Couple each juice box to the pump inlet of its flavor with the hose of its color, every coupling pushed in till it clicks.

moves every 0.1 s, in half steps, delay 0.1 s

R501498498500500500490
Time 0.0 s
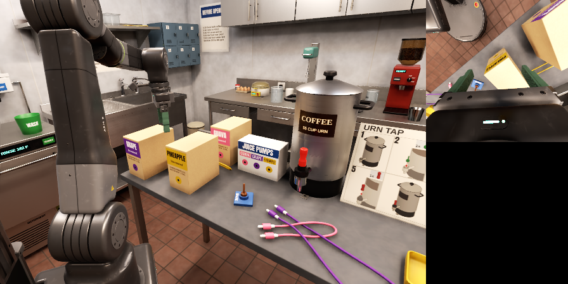C522 R453569460500600500467500594110e435483373

R514498505501502498500
R534500518502504497481
R560502537502508494500
R582504550502510494471
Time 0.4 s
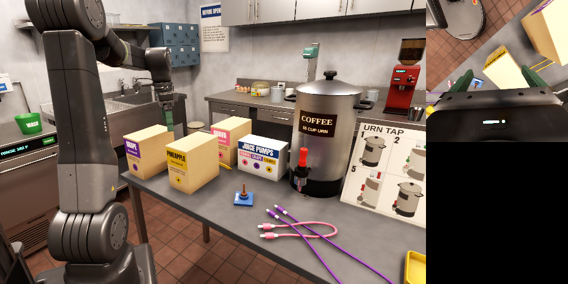C522 R458569463502600501469500595102e435483375

R596510559501512498500
R599516561501514503491
R599522561499514504500
R600526559498514506500
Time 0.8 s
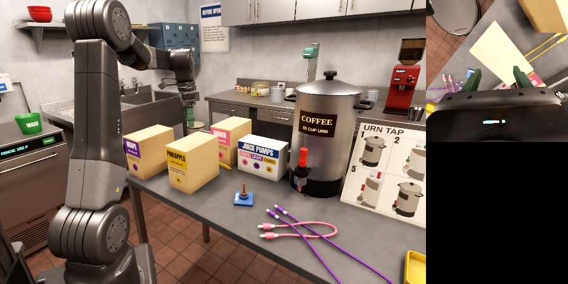C522 R481572478501600500479500598072e444491395

R592532554499512509500
R581536549500510510500
R560532537500506507500
R539526525501504506497
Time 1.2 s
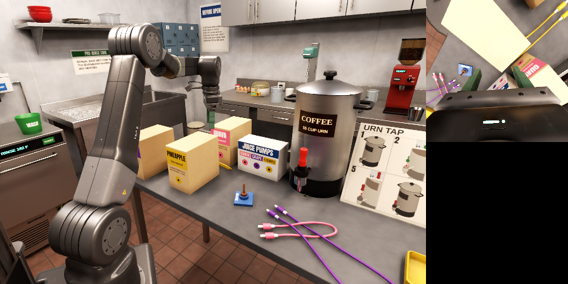C522 R498580489494600499486500599072e456502411

R519516511501502503497
R508508503
R500500500500500500497
hold
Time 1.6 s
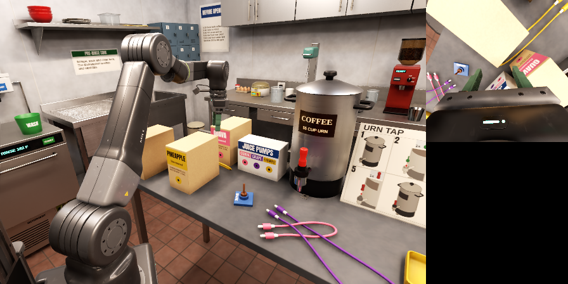C522 R501582491493600499487500599069e458505413

R499498497
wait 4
R498498496
R496498495
R496496495
hold
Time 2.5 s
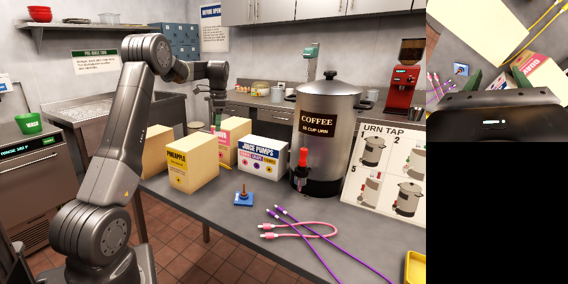C522 R501582490493600499487500599069e458504413

hold
R499502497
R498526499
R498552499
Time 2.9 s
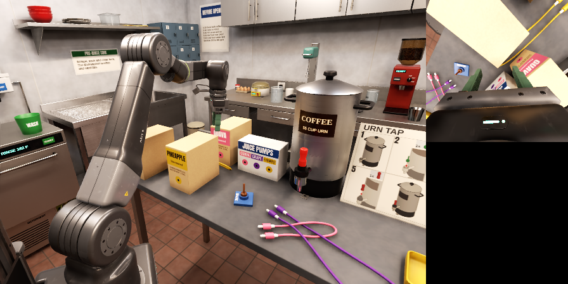C522 R501582490493600499487500599069e458504413

R497570498
R497574498
R497574498
R494570498
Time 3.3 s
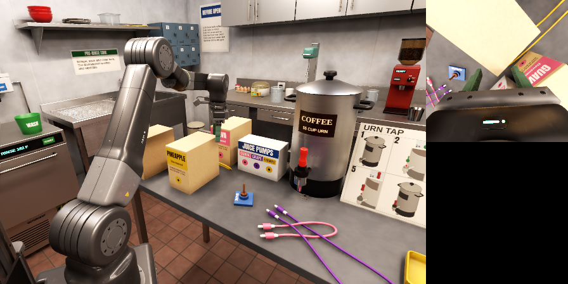C522 R501598491493600499487500599069e460508417

R485550497
R477530494
R471510490
R467500484
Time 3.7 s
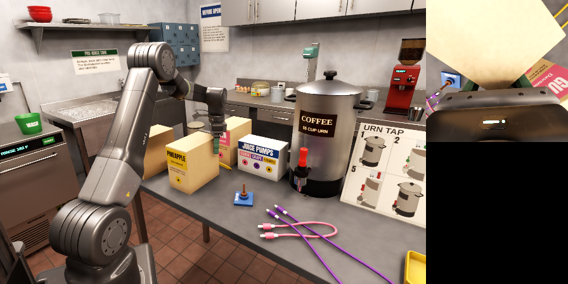C522 R498608490493600499487500599069e459509419

R460498480
R451496473
R447496471
R446494470
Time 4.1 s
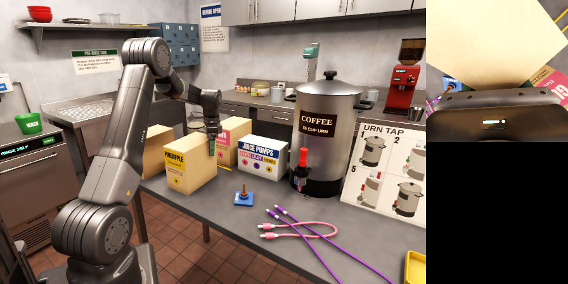C522 R492609488495600500489499599071e454505415

R447494471
R448492474
R452492474
R457492478
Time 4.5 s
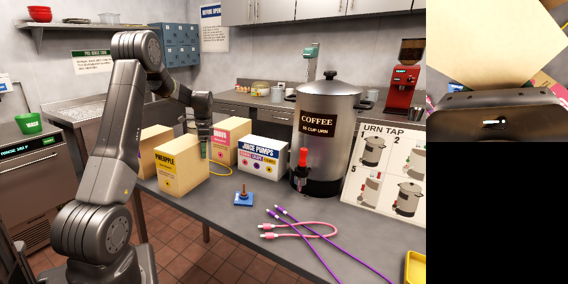C522 R484609484495600500488499599071e450502412

R468492483
hold
R487490491
hold
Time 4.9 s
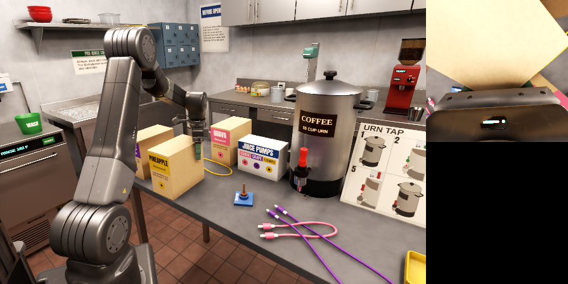C522 R480609482495600500488499599070e449501411

hold
hold
R521484495502492501500
R547474491505482496500
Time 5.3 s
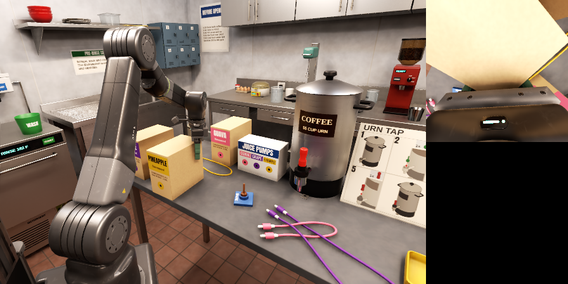C522 R480609482494600499487500599069e449501411

R572472480510470492500
R580478465514458487496
R577480451516452487500
R568482445516450487491
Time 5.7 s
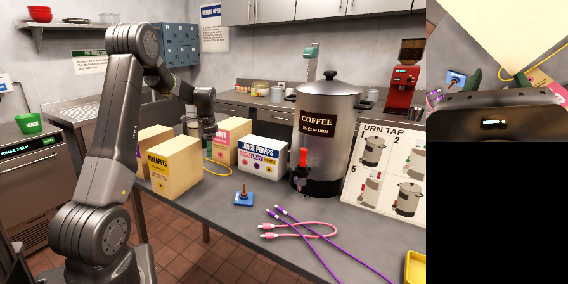C522 R495604477500600507462494592069e454497403

R565482445518450488500
R564480447518450488495
R562474446517450490500
R555466441516450491496
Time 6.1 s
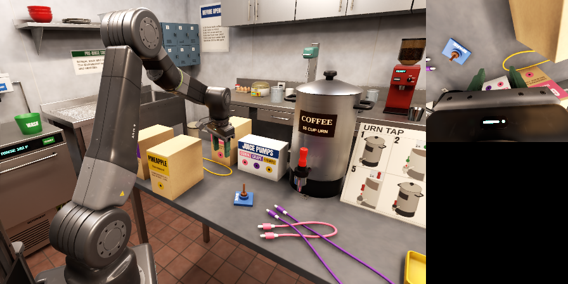C522 R508600467503598519434487574055e457493394

R545460431511448491500
R539458420508448488495
R537474404505448486500
R540498394502450487495
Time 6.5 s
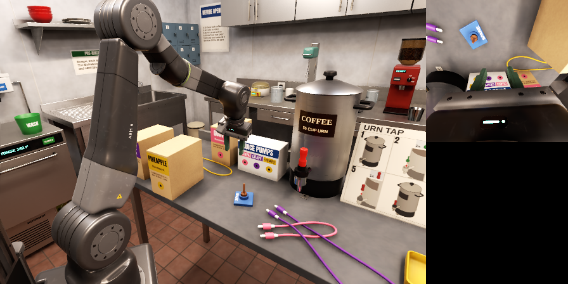C522 R519592450500595530409488539046e458487379

R544522394502454490500
R552540400504458491495
R563554412505458493500
R572562428506456495500
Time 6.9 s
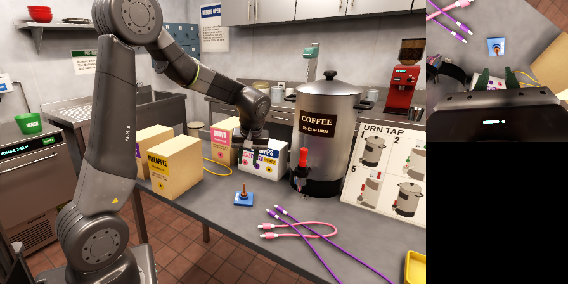C522 R530598428497595533400495506036e467488374

R579568445509454497500
R579570460514452497500
R557566467516452499500
R532560471514458500500
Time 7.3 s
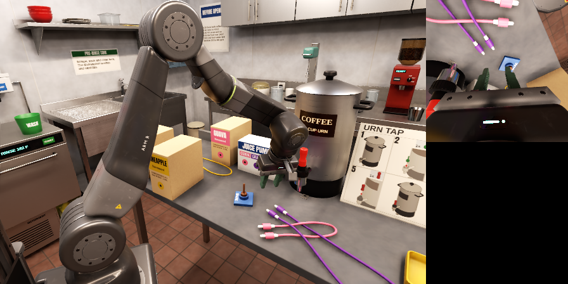C522 R545611418488592537403497476036e483496376

R511548481510472500500
R501538488506486499500
R498522496501494498500
R498508499
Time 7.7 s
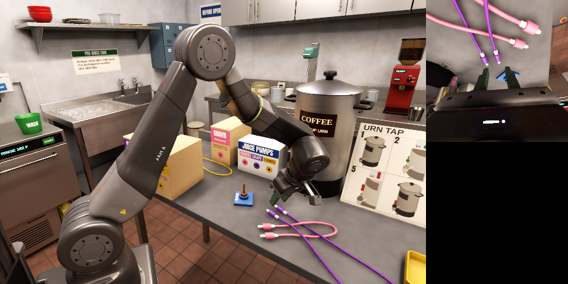C522 R549623413479589541411500454036e496504377

R498502499
hold
hold
hold
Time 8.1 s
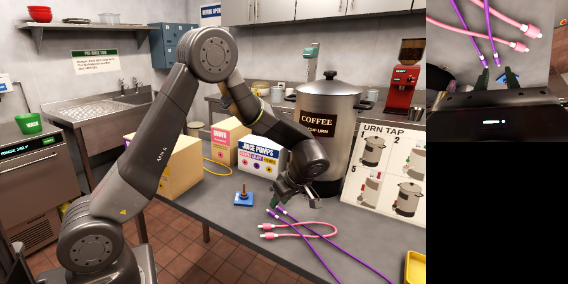C522 R549623413479589540411500454036e497505377

hold
hold
R499498502
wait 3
R492528504
R489558509498502499500
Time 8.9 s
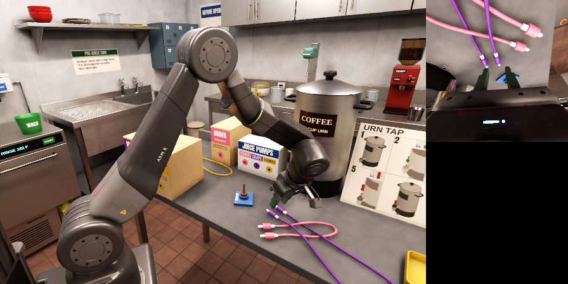C522 R549626414479589540411500454036e497506378

R489566512497502498500
R490556510498500499464
R494532505
hold
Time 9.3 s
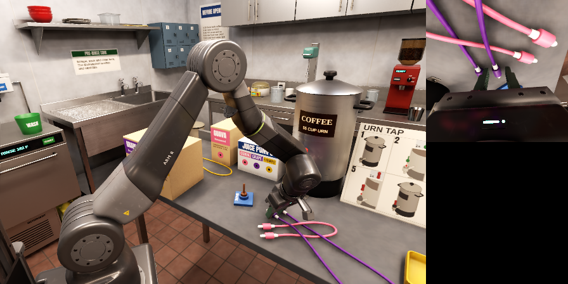C522 R547637416480590539411499455036e501510381

hold
hold
hold
R498494499
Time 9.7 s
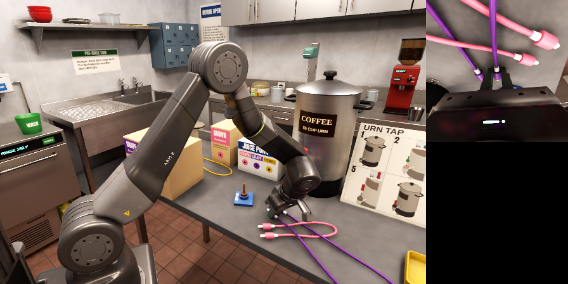C522 R547637416480590539411500455017e502511382

R497472498500502500500
R493446495
R488418489498506499500
R481398485498510499500
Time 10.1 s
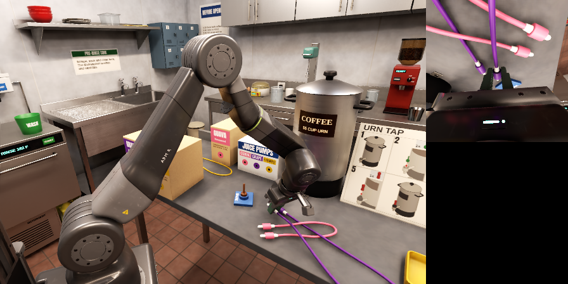C522 R546630416480590539410500456017e499508380

R476388481498512499500
R474386477498512499500
R473386476498514499500
R470386477498514499500
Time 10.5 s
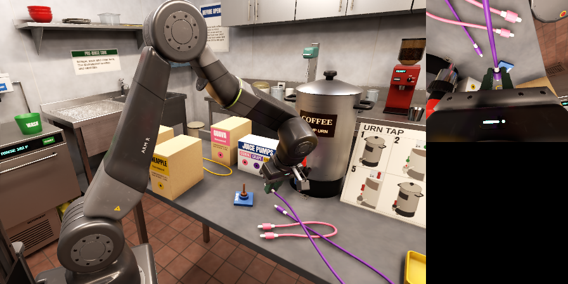C522 R542606411486591540406501465017e482495372

R468388476497514501500
R467388474499514502500
R465388473498514499500
R462388474498512499500
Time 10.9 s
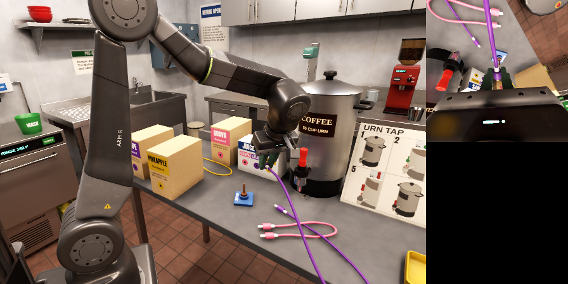C522 R534579405491591540403501476017e458484361

R461390475497512501500
R462390474497512501500
R459390474499512502500
R455392476499512502500
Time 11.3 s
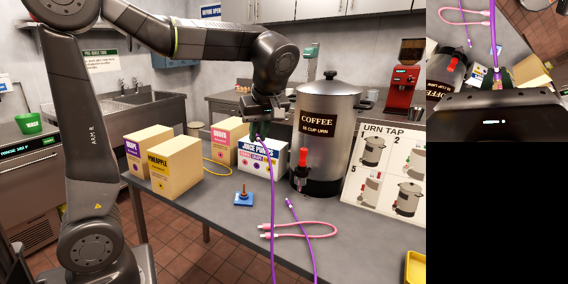C522 R526555400495592539401500486017e441481353

R455392481498512499500
R453392484498512499500
R451392490499514502500
R451394497499514502500
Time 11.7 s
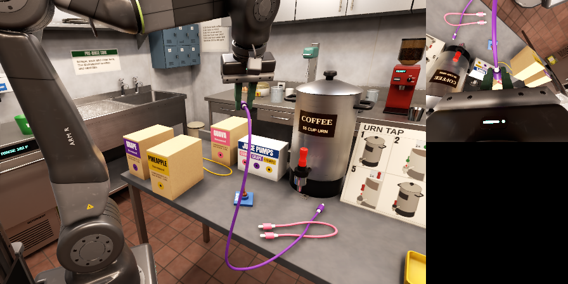C522 R516531396499592539400501496017e427481346

R448398515499516502500
R446404533500518500500
R450422555500518500500
R457440570502516501500
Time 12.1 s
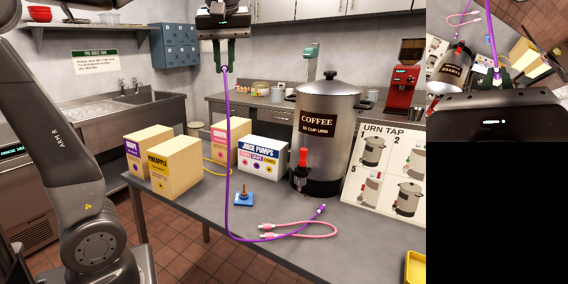C522 R506513401504592538400501507017e422481342

R469464569502512501500
R481482555502510501500
R490494532
R496498512
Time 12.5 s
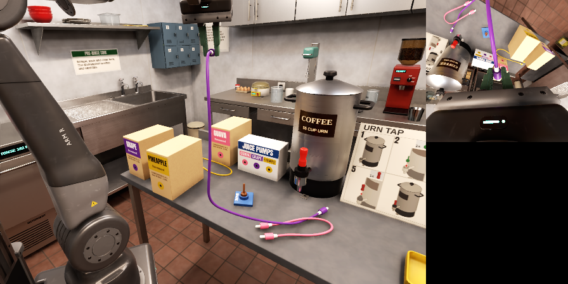C522 R499506415506592538401500516017e425481340

R499500502
R500500500
hold
hold
